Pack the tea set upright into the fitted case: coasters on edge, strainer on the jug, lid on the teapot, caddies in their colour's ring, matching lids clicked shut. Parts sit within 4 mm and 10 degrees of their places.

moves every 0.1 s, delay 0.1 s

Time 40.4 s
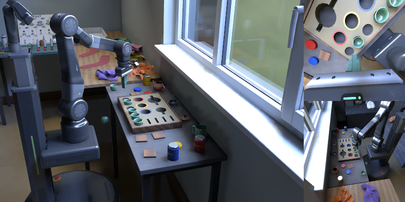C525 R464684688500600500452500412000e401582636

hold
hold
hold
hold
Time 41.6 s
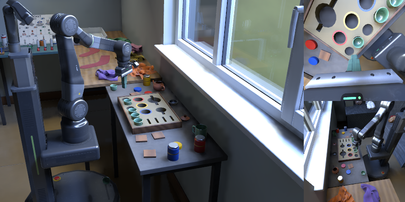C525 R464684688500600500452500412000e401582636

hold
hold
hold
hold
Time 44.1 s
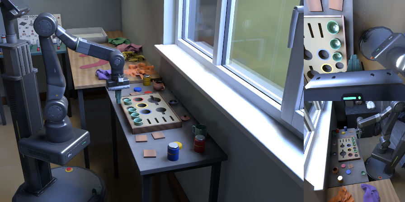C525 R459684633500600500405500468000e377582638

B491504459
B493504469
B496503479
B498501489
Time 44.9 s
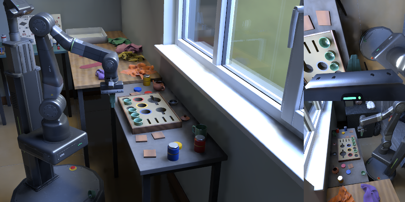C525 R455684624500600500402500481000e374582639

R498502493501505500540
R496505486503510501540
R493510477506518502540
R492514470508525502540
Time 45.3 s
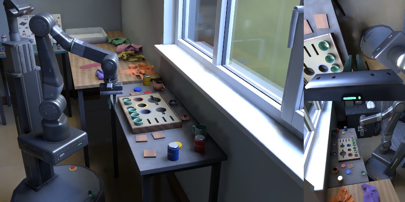C525 R453685620499600504400499492034e377582639

R492517468509527503529
R492519470509527503500
R493521473510527502500
R494521475510527502500
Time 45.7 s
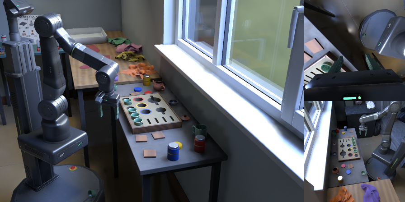C525 R450693607499598519405493532070e386583634

R495522476510527502500
R496523477510527502500
R496524478510527502500
R495525478510527502500
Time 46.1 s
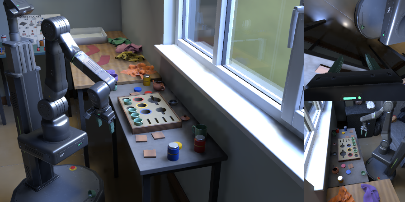C525 R448703596507594533427483566070e397586624

R495526478510527501500
R495527479510527501500
R494527479511527502500
R494528479511527502500
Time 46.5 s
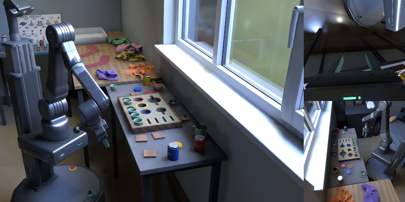C525 R446715586521588542460468586070e404591608

R494529480510527502500
R493529481510527502500
R491530482511526502500
R490531482511526503500
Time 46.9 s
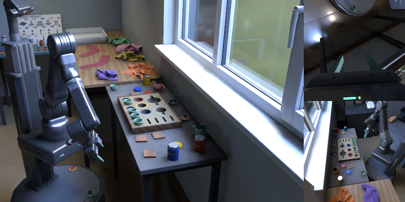C525 R444728577536582545498452588070e407599591

R489532483511527503500
R488533484511527503500
R487534486511526503500
R486535488511526504500
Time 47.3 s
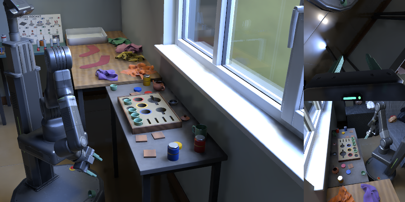C525 R439743570550576541534439571070e405611573

R484536490512526505500
R483537492512526505500
R483538495512526505500
R482539499512525505500
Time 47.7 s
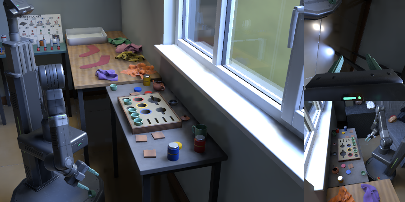C525 R432760565560573533561432540070e400626557

R481540503513525506500
R480541506514525507500
R480541510514524507500
R480542515514523507500
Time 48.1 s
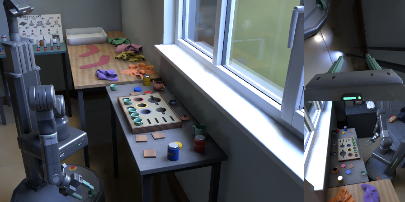C525 R424778566564573524575434498070e392644543

R480541521515522508500
R481540525516521508500
R482538530516520508500
R484536534516518508500
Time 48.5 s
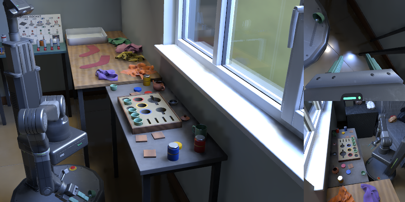C525 R415796576563575520575449458070e383665534

R486533539515516508500
R488530542515514508500
R490526544515512507500
R492523546515510506500
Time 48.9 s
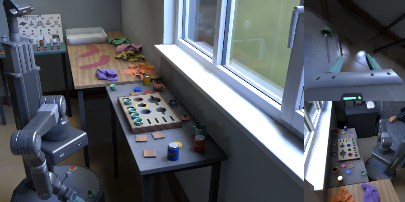C525 R409811593559577524567471432070e376687531

R494520549514507506500
R496517550513505505500
R497513546512504503500
R498509540510502502500
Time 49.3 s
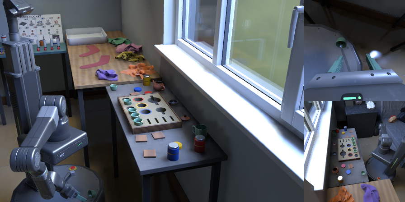C525 R406819614556576534560491421070e373706532

R499505528507501501500
R500502517504500501500
R500501508
hold
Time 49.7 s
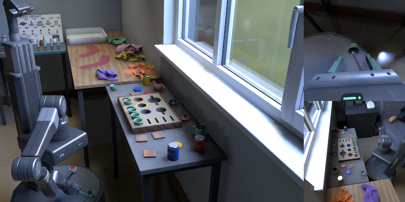C525 R406821625555573540559500419070e374713533

hold
hold
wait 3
R501500501
hold
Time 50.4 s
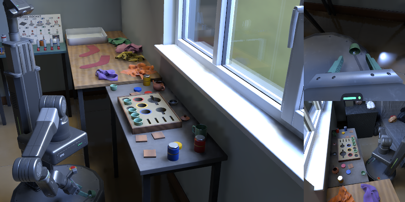C525 R406822625555573540559500419070e374713533

hold
hold
R507505505499501501500
R514511509498501502500
R515514510
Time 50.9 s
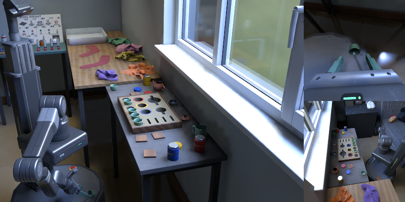C525 R408823627554574539559500419070e379717534

R513515509
R511514507
R508512505
R505508504
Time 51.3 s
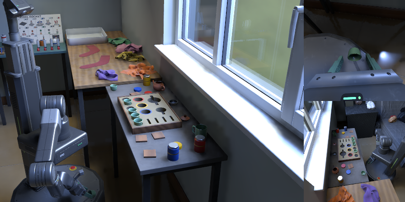C525 R414830630554575539559500419070e390724537

R504504503500501500465
R502502502
R501501501
hold
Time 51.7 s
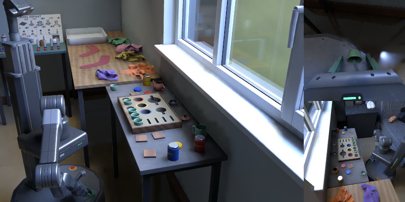C525 R415832631554575538558500419053e392726538

R500500500
hold
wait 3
R498493494498499499500
R497487486497498499500
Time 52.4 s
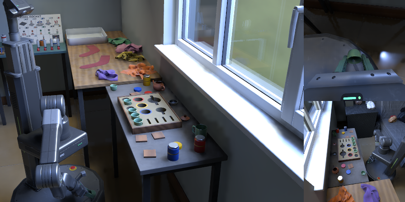C525 R415831631554575538558499419044e391724538

R499482470493495497500
R502479457488492494500
R506479451485490492500
R509479450484489492500
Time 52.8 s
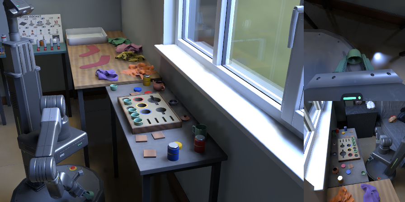C525 R415823616556576533565485425044e389706533

R511477451484487491500
R512475453483486490500
R514472456483486490500
R515469458483485489500
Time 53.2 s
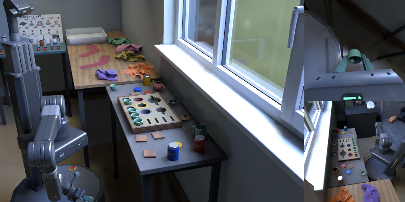C525 R420813595561575526574458447044e393684533

R516466461482484489500
R516463464482483489500
R517460468482482489500
R517459471482481489500
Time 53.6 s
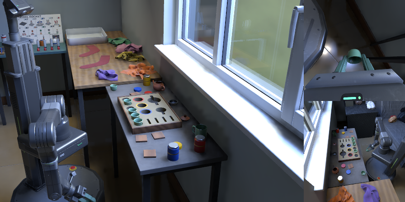C525 R427797578567571523574436480044e396663537

R517457475483480489500
R516456479483480490500
R516455483483480490500
R515455488484479490500
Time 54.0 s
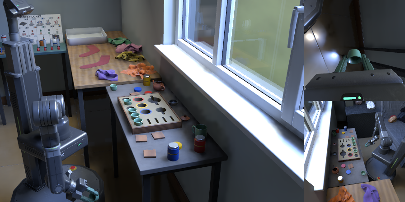C525 R435778567570566526563425521044e400643546

R514455491485479490500
R513454495485479491500
R512454499485478491500
R511455502485478491500
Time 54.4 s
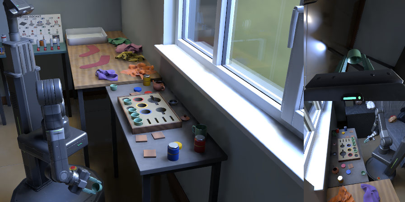C525 R441758564570563534539427555044e403625558

R510456505485478491500
R508455508486477492500
R506456511486477492500
R505457513486476492500
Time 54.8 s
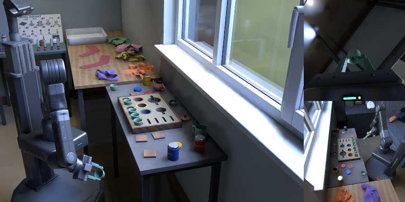C525 R445738566565563543506439579044e403610572

R504459515487476493500
R503460517488476494500
R501461519488476494500
R500462521488475493500
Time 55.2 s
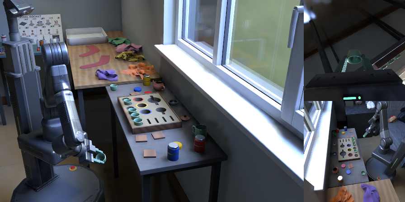C525 R446721573554566552470457585044e402599589

R498463522488475493500
R497465523489475494500
R496466524489475495500
R496468524490474495500
